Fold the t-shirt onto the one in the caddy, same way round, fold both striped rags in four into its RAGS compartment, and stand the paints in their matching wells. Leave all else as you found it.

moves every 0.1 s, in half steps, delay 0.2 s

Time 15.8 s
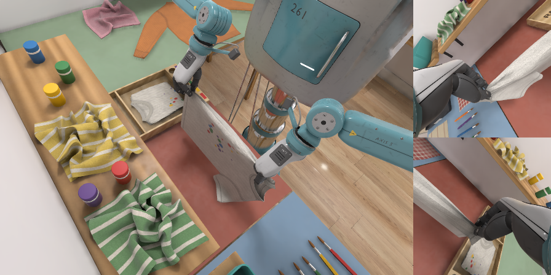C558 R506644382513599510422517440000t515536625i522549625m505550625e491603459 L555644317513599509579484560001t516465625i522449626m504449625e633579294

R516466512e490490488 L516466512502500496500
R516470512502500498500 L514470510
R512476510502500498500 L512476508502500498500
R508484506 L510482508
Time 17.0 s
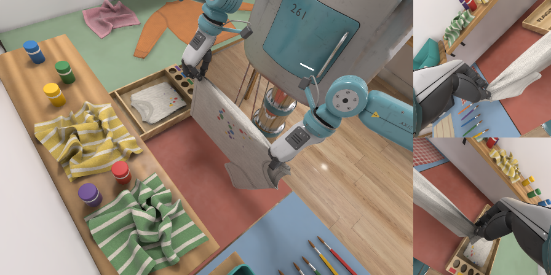C558 R511633386516598513422521440000t515536625i522549625m505549625e489600457 L561633322516598512578480559001t516465625i522449626m504449625e635574292

hold
hold
hold
hold
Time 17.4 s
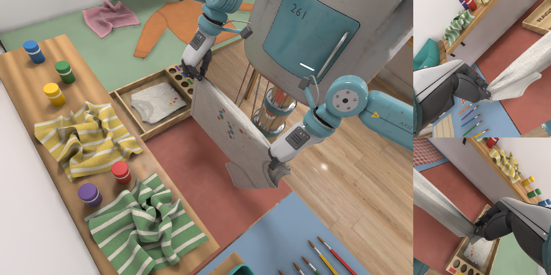C558 R511633386516598513422521440000t515536625i522549625m505549625e489600457 L561633322516598512578480559001t516465625i522449626m504449625e635574292

hold
hold
hold
hold
hold
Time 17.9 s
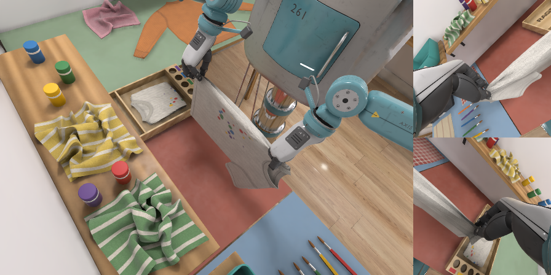C558 R511633386516598513422520440000t515536625i522549625m505550625e489600457 L561633322516598512578480559001t516465625i522449626m504449625e635574292

R500504500 L500504500
R498512498 L498510498
R498518498 L496518498
R496522498498500502500 L496522496498500502500
R496526496498502504500 L494526494498500504500
R494528494 L492526494498500504500
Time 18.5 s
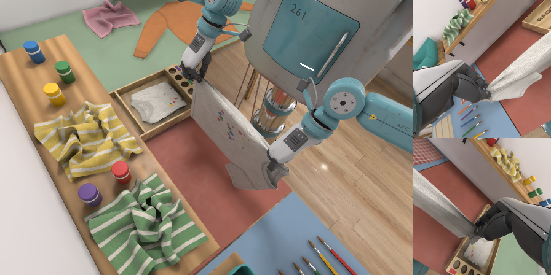C558 R511635386516598513422521441000t515536625i522549625m505550625e489601458 L560635321516598512578479559001t516465625i522449626m504449625e635575292

R492528492498500502500 L492526494
R490526492 L490526492498500502500e494506502
R490524492498500502500 L488524492498502502500
R488522490498500504500 L486522490498500504500
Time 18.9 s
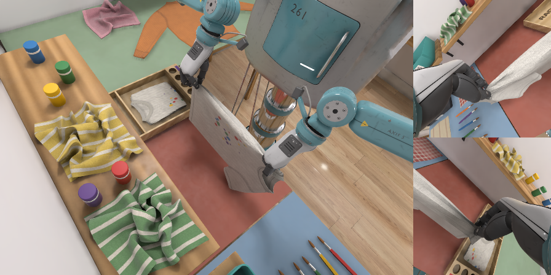C558 R510640385514598511421518441000t515536625i522549625m505550625e491603459 L559640320514598511578482559001t516465625i522449626m504449625e635578293

R486522488498500504500 L486524488498500504500
R484522488498500502500 L486522488498500502500
R484522486496500502500 L484520486498500502500
R482520486 L482520486498500502500
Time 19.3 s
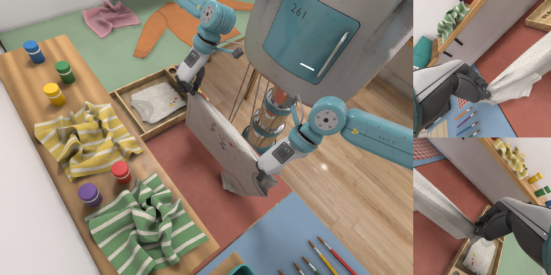C558 R507646383512599510421516441000t515536625i522549625m505550625e492603460 L556646318512599510579484559001t516465625i522449626m504449625e633580294

R482520486498500502500 L482520486498500502500
R480520484 L482520484498500504500
R480520484498500502500 L480520484498500504500
R480518484498500504500 L480520484498500502500
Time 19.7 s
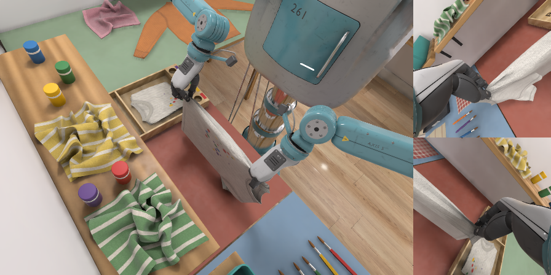C558 R503650380511599509421514440000t515536625i522549625m505550625e492604460 L552650315511599508579486560001t516465625i522449626m504449625e631582295

R480520486498500504500 L480520484498500502500
R480520486 L480520484498500502500
R480520486498500502500 L482520486498500504500
R480520486496500502500 L482520486498500504500
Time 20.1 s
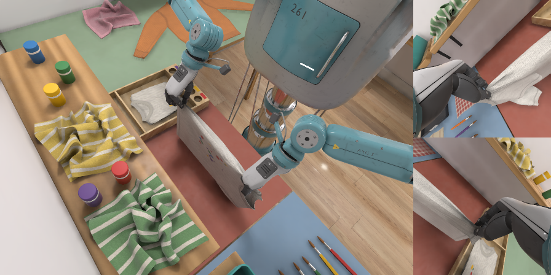C558 R499655376509599507421512440000t515536625i522549625m505550625e493605458 L548655312509599507579488560001t516465625i522449626m504449625e629584296

R482520486496500502500 L482520486498500502500e486504504
R482520486498500504500 L482520486498500502500e484504504
R482520486 L484520484496500502500e486508504
R482520486498500502500e498500492 L484522486498500502500e488510506
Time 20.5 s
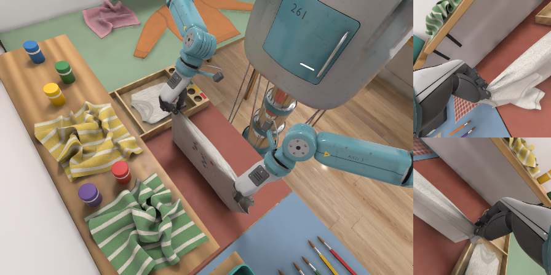C558 R495659373508600506420509440000t515536625i522549625m505550625e493606457 L543659309507600506580490560001t516465625i522449626m504449625e626586297

R482520488498500502500 L482522488498500504500
R482522488498500502500 L482520486
R484522486498500502500 L484520486498500502500
R484520486498500504500 L484520486498500502500
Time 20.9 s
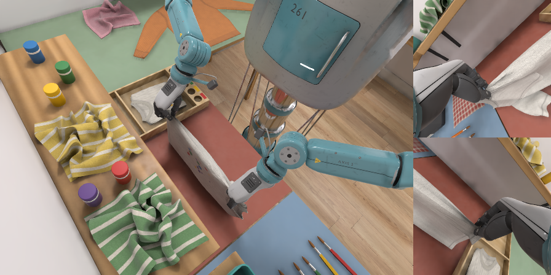C558 R490663370506600505420507440000t515536625i522549625m505550625e493606455 L540663306506600504580493560001t516465625i522449626m504449625e623588298

R482520486498500504500 L482520486498500504500
R482520486496500502500 L482520486
R482520486 L482520486498500502500
R482520488498500502500 L482520486496500502500
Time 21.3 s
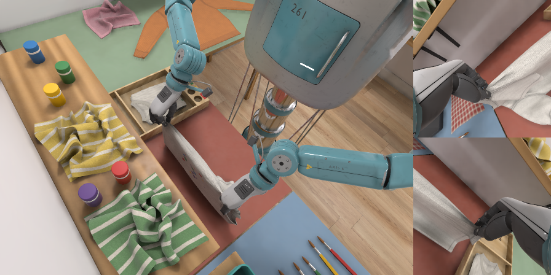C558 R487668367504600504420505440000t515536625i522549625m505550625e495608453 L536668303504600503580495560001t516465625i522448626m504449625e620591300

R482520488498500504500 L484520486496500504500
R484520486 L484520488
R484520488498500502500 L484520488
R484516490498500502500 L484516488498500502500
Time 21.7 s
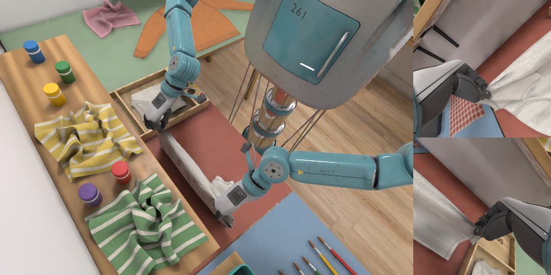C558 R483672365502600502420503440000t515536625i522549625m505550625e496609451 L532672300502600501580498560001t516465625i522448626m504449625e616593302

R488514492 L490512490
R492508494 L492508494
R496504496500500502500 L496506496
L500502498500500502500
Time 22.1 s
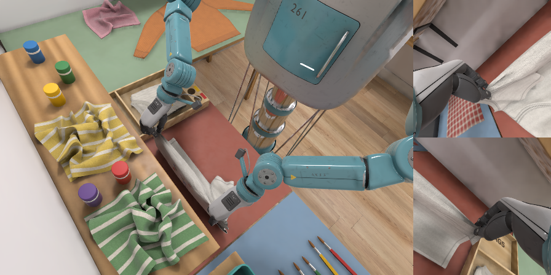C558 R480676362501600501420501440000t515536625i522549625m505550625e497610448 L529676297501600501580499560001t516464625i522448626m504449625e613595305

hold
hold
L500500500
hold
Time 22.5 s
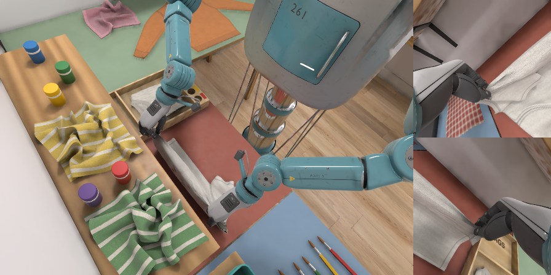C558 R479677362500600501420501440000t515536625i522549625m505550625e497610447 L528677297500600501580500560001t516464625i522448626m504449625e613595305

hold
hold
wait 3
R504500504498500502500 L504500504498500500500
R510500508 L510500506498500502500
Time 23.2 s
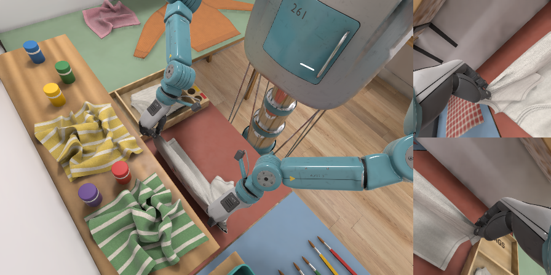C558 R479677362500600501420501440000t515536625i522549625m505550625e497610448 L528677297500600501580500560001t516464625i522448626m504449625e613595305

R516502512496500504500 L516502510496500504500
R520504514494500506500 L518504514496500506500e520504496
R520506516494500506500 L520506516494500506500
R522506518494500506500e506504520 L522506516494500506500
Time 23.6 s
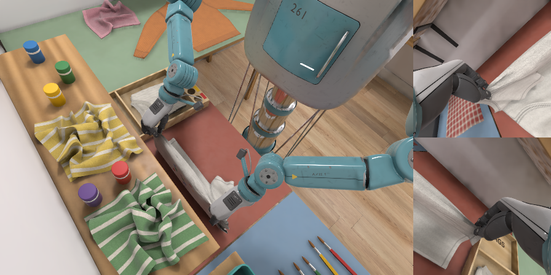C558 R481677363498600499420498440000t515536625i522549625m505550625e497611450 L530677298499600499580502560001t516464625i522448626m504449625e615596305

R522508516494500508500 L522508516494500508500
R520510516494500508500 L520510514494500508500
R520512516494500508500 L520514516494500508500
R518516516494500508500 L520514514494500508500
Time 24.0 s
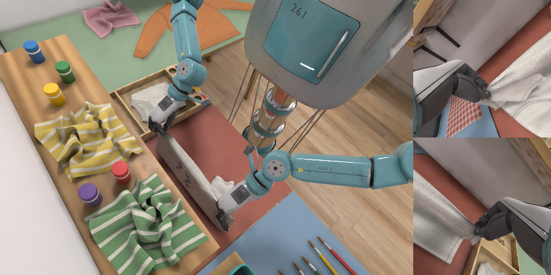C558 R485678366493600495420491440000t515536625i522550625m505550625e499612454 L534678301493600495579508560001t516464625i522448626m504449625e621598305

R518518514494500508500 L518518514494500508500
R518520512494500508500 L516520514494500508500
R518522514494500508500 L516522514492500508500
R516524514494500508500 L516524514492500508500
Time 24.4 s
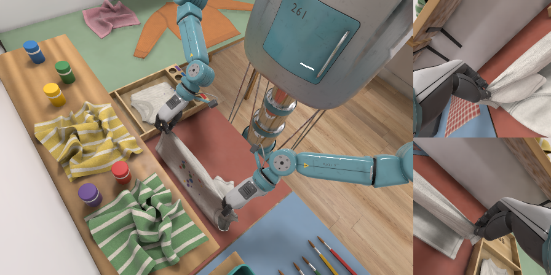C558 R489681369487599490421484441000t515536625i522550625m505550625e503615458 L538681304488599490579516560001t516464625i522448626m504449625e626603307

R514526514494500508500 L516526514494500508500
R516526512492500508500 L516526512494500508500
R518524512492500508500 L516526512494500508500
R516524512494500508500 L516524512494500510500
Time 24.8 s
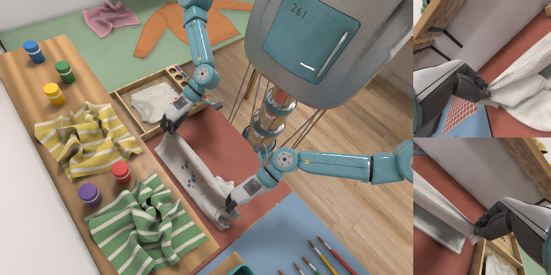C558 R492686372481597486422477442000t515536625i522550625m505550625e507618460 L541686307482597486578523559001t516464625i522448626m504449625e630607311

R516524514494500508500 L516522514494500510500e510516516
R516524514494500508500 L516524512492500508500
R516524512494500508500e516510500 L516524512492500508500
R514526512494500508500 L516526512494500508500
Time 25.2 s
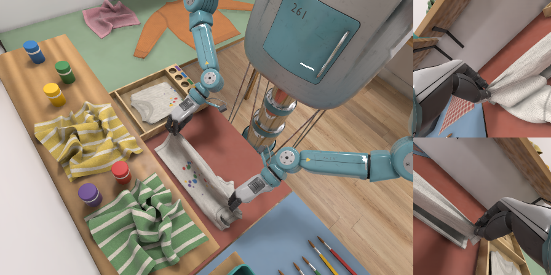C558 R496691374476595481424469443000t515536625i522550625m505550625e512620462 L545691310475595482576531558001t516464625i522448626m504449625e633612315

R512526512494500508500 L516526512494500508500
R514526512494500508500 L516526512494500508500
R516524512494500508500 L514524510494500508500
R516524512494500508500 L514522510494500508500
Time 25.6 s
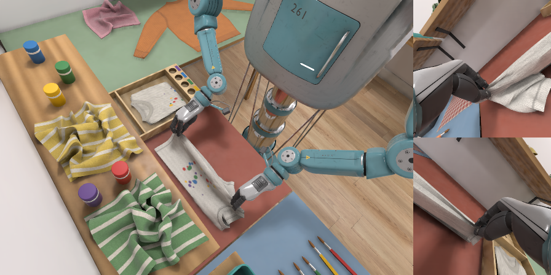C558 R499697377470592477426462444000t515536625i522550625m505550625e516623462 L548697312470592477574538556001t516464625i522448626m504449625e634616319

R516520512494500508500 L516520512494500508500
R516518514496500508500 L518518514494500506500
R518514514496500506500 L518516516496500504500
R518514516 L520514514
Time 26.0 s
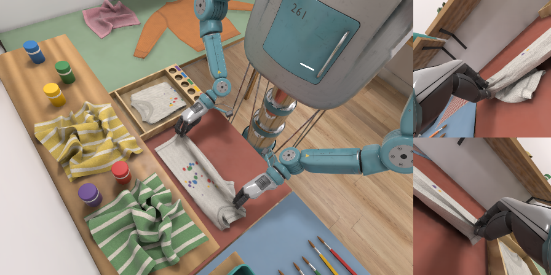C558 R502701379465589473429455446000t515536625i522550625m505550625e521625461 L551701314464589473571545554001t516464625i522448626m504449625e635619324

R520512516498500502500 L520512516498500502500
R520512516 L520510516
R522510516 L522510516498500502500
R522510518500500502500 L522510516
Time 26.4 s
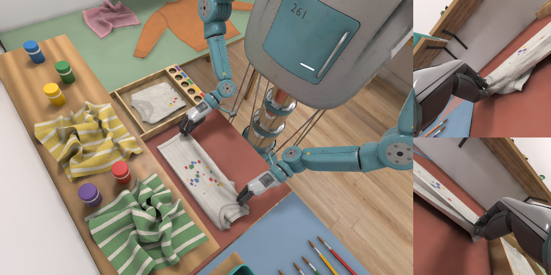C558 R506704382462588471430452447000t515537625i522550625m505550625e525626462 L555704317462588471570548553001t516464625i522448626m504449625e637621327

R520508518 L522508516498500502500
R518506516498500502500 L520506516
R514504512 L516504512
R510502510 L512502508
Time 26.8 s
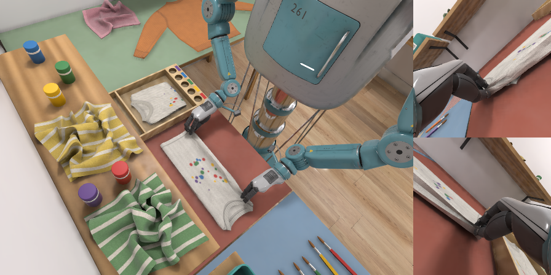C558 R511706385461587470431451447000t515537625i522550625m505550625e528627463 L559706321461587470570549552001t516464625i522448626m504449625e639622329

R506500504 L506502504
hold
R500500500
hold
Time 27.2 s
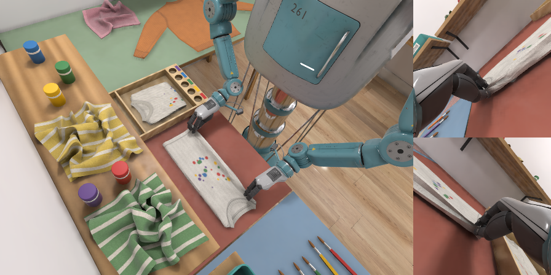C558 R513707387460587470431450448000t515537625i522550625m505550625e529627464 L562707323461587470569550552001t516464625i522448626m504449625e641622330

hold
R502500502 L502500500
R504500504 L504500502
R506502506 L508500504500500502500
R508502508 L510500506e500500498
R510502508 L510502508
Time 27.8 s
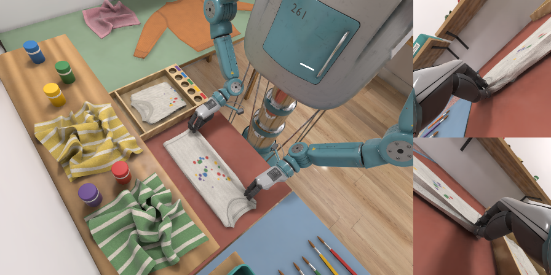C558 R514707388460587470431450448000t515537625i522550625m505550625e529628464 L563707323461587470569550552001t516464625i522448626m504449625e641622330

R510502508 L508502506
R508502506 L508502506
R504502504500500502500 L506500504
R502500502
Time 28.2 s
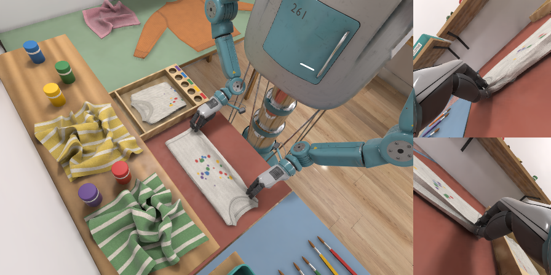C558 R516707389460587470431450448000t515537625i522550625m505550625e530628465 L564707324460587470569550552001t516464625i522448626m504449625e642622330

hold
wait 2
Rt503526489i497484493m499494497 L502500500t502473488i497518492m500508496
R502500502t501510496i499502500m499506500 L502500502t501489495i498502498m500496499
R502498502t500489500i500518501m499514500 L504498502t500509499i499486500m500482501
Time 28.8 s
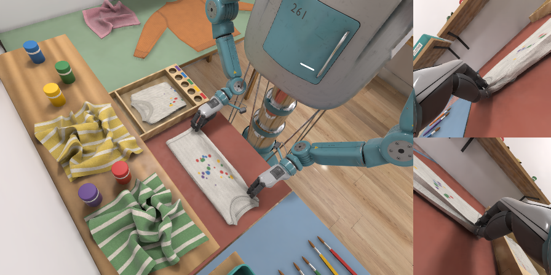C558 R516707390460586470431450448000t515537625i522550625m505550625e531628465 L565707325460587470569550552001t516464625i522448626m504449625e642622330

R502498502t500482500i500519500m500519500 Lt500517500i500481500m500478500
R502498502t500479500i499523498m500515500 L502500502t499520500i500479498m500481499
R504498502t500488500i499514498m500512500 L502500504t499512500i500487499m500491499
R504498502500500498500t500497500i499507500 L502498504t500504500i500495500m500498500
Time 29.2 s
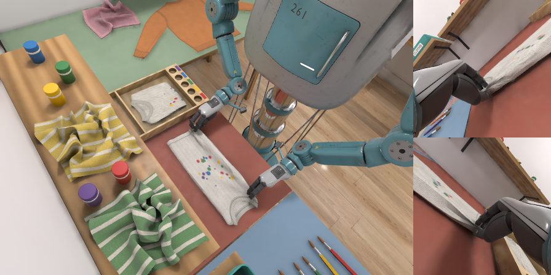C558 R516707390460586470431449448017t515530624i522562627m504562625e531628465 L566707325460587470569550552019t516470624i521437626m504434626e643622330

Ri500501500 L504498502
R502500502 L504500502
R502500502i500499500 L504500502
R502498504
